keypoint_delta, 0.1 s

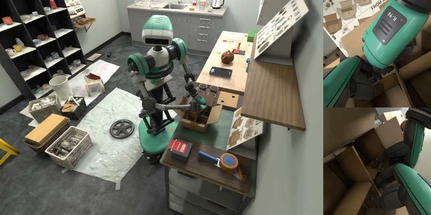R 277 1024 1012, 35 93 -7, 29 -4 96, 5, tips 15 34 125, 24 57 125, 5 50 124, -10 43 56, -22 42 51. L 268 1023 1076, -3 99 -12, -92 2 40, 0, tips 16 -41 125, 23 -55 125, 6 -56 125, -10 -43 56, -22 -42 50. Base. Camera 1930, -3 67 74, 100 4 0

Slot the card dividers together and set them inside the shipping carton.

R501502502495500485503499513t500496499i500504500m500516501r500499505l500498504 L499499498495501502503501499t499491497i500504498m500504498r500501500l501500500 B500500500
